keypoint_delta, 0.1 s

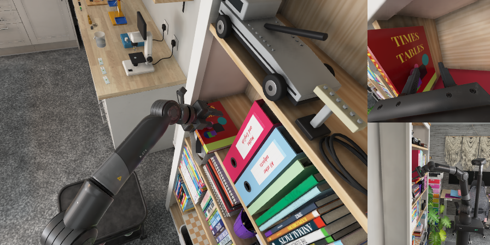R 190 659 538, 80 49 34, 45 -87 19, 49. Camera 2067, 9 79 61, 99 -12 0

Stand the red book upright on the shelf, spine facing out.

R468492489498504499502497500
